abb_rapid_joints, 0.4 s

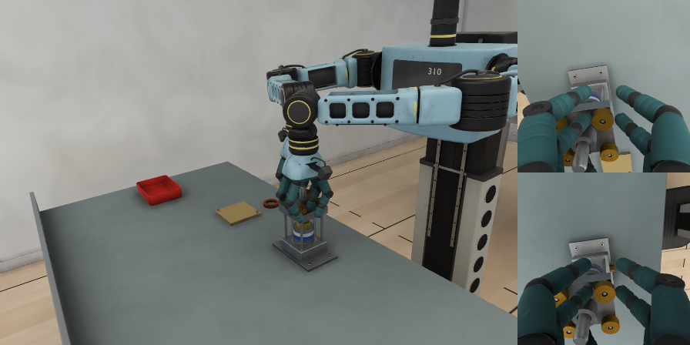R joints 85 22 -84 88 -94 94 73, 490 -52 143, -1 0 -100, -99 14 1, 26, tips 19 -21 131, 19 21 131, -19 21 131, -19 -21 131. L joints 92 12 -93 65 -87 88 43, 557 45 143, 1 0 -100, 99 -17 1, 26, tips 19 21 131, 19 -21 131, -19 -22 132, -19 21 131. Torso joints 715. Base. Camera 1025 622 530, -49 -79 -37, -83 55 -6
T_ROB_R: MoveAbsJ [85.5,22.4,-83.9,87.7,-94.2,94.1,72.9], vmax, fine, tool0;
T_ROB_R: g_MoveTo 26.0;
T_ROB_R: Set_thumb [18.6,-21.2,131.0];
T_ROB_R: Set_index [18.6,21.0,131.0];
T_ROB_R: Set_middle [-18.6,21.5,131.1];
T_ROB_R: Set_ring [-18.6,-20.8,130.8];
T_ROB_L: MoveAbsJ [92.3,12.4,-93.4,64.8,-87.3,88.1,42.6], vmax, fine, tool0;
T_ROB_L: g_MoveTo 25.8;
T_ROB_L: Set_thumb [18.8,20.8,131.1];
T_ROB_L: Set_index [18.6,-21.1,131.2];
T_ROB_L: Set_middle [-18.6,-21.7,131.6];
T_ROB_L: Set_ring [-18.6,21.4,131.2];
Set_torso [714.9];
Set_base [0.0,0.0,0.0];

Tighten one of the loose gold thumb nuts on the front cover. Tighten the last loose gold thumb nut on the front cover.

T_ROB_R: MoveAbsJ [85.3,22.6,-83.7,88.6,-94.6,94.3,82.6], vmax, fine, tool0;
T_ROB_R: g_MoveTo 16.0;
T_ROB_R: Set_thumb [18.6,-16.2,131.0];
T_ROB_R: Set_index [18.6,15.9,131.1];
T_ROB_R: Set_middle [-18.6,16.4,131.1];
T_ROB_R: Set_ring [-18.6,-15.7,130.4];
T_ROB_L: MoveAbsJ [92.0,11.5,-93.0,62.7,-87.3,88.7,31.5], vmax, fine, tool0;
T_ROB_L: g_MoveTo 17.7;
T_ROB_L: Set_thumb [18.8,17.0,131.1];
T_ROB_L: Set_index [18.6,-15.0,129.7];
T_ROB_L: Set_middle [-18.6,-14.2,129.8];
T_ROB_L: Set_ring [-18.6,15.2,129.7];
Set_base [-0.1,0.0,0.0];
